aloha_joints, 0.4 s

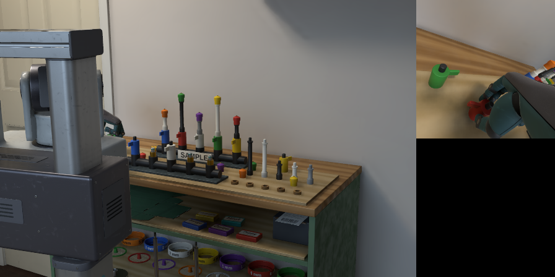R joints -30 81 274 -38 -80 92, 772 294 895, 1 0 -100, 58 -82 0, 22, tips 15 29 122, 24 66 123, 6 66 123, -8 28 67, -16 30 58. Torso joints 711. Base. Camera -1056 -755 1384, 92 33 -23, 33 -94 -1
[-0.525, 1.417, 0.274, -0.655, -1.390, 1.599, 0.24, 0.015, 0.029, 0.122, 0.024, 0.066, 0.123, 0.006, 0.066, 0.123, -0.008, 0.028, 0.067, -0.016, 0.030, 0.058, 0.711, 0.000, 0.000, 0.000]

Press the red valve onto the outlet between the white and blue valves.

[-0.491, 1.445, 0.228, -0.639, -1.270, 1.387, 0.08, 0.017, 0.050, 0.114, 0.022, 0.054, 0.120, 0.006, 0.056, 0.119, -0.008, 0.028, 0.064, -0.016, 0.031, 0.057, 0.711, 0.000, 0.000, 0.000]
